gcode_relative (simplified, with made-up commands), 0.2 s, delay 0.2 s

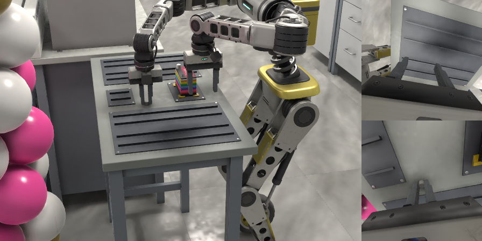R 487 78 13, 0 0 -100, -100 1 0, 15. L 332 267 123, 0 0 -100, 100 -1 0, 67. Base. Camera 678 1692 765, -17 -87 -46, -98 20 -1

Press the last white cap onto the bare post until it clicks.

T1 G91 G1 X-7.4 Y-2.9 Z20.6 A0.0 B0.0 C0.0 S0.1
